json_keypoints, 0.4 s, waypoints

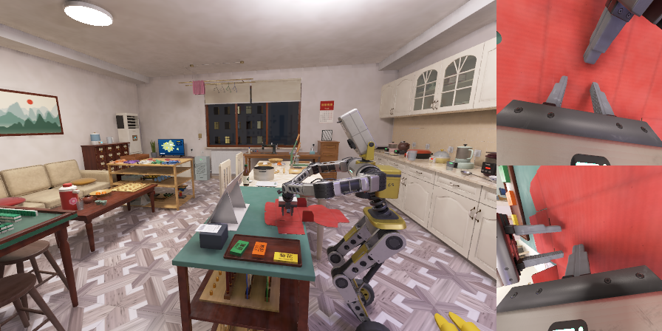R 481 17 796, 7 70 -71, 27 -70 -67, 0. L 484 76 805, 2 -34 -94, -99 -11 1, 44. Base. Camera 415 1352 1353, 24 -95 -18, -97 -24 -1
{"right": {"points": [471.9, -67.1, 881.2, 477.9, 24.3, 803.1, 483.2, 10.4, 789.7]}, "left": {"points": [481.3, 117.4, 918.0, 452.4, 72.9, 805.7, 516.1, 79.7, 804.9]}, "base": [0.0, 0.0, 0.000]}

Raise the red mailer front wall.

{"right": {"points": [470.2, -64.6, 885.5, 474.6, 23.8, 803.8, 479.8, 9.3, 790.9]}, "left": {"points": [557.9, 98.2, 950.7, 500.6, 97.2, 831.9, 609.2, 82.5, 830.2]}, "base": [0.2, 0.2, 0.000]}
